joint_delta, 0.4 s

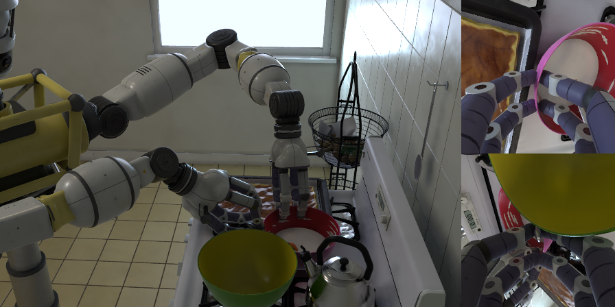R joints 97 -13 -90 83 63 -50 -122, 616 496 158, 36 68 -64, -48 -45 -75, 2, tips 30 -14 233, 29 14 234, -29 9 233, -29 -9 233. L joints 2 106 -2 111 -71 65 -13, 603 663 104, 29 -17 -94, 81 -49 34, 0, tips 29 10 234, 29 -11 234, -29 -11 233, -29 13 234. Torso joints 606. Camera 1507 -308 1038, -68 55 -48, 63 77 -1

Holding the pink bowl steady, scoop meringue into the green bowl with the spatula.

R484494503529405473603498t500533482i500450470m500454470r500545471 L503498497500500499499500t501465479i500548470m500546470r500451470
